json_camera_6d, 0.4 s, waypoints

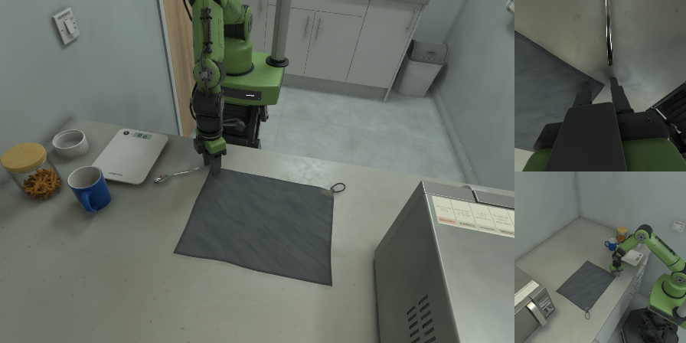R -137 -17 934, -6 70 71, -55 -62 56, 37. Camera 684, 6 -69 -72
{"arm": {"position": [-0.137, -0.017, 0.934], "rotation": [-0.831, 0.359, -0.424, -0.552, -0.621, 0.556], "gripper": 0.037}}

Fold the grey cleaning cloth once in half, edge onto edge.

{"arm": {"position": [-0.135, -0.013, 0.934], "rotation": [-0.831, 0.364, -0.420, -0.553, -0.626, 0.551], "gripper": 0.009}}
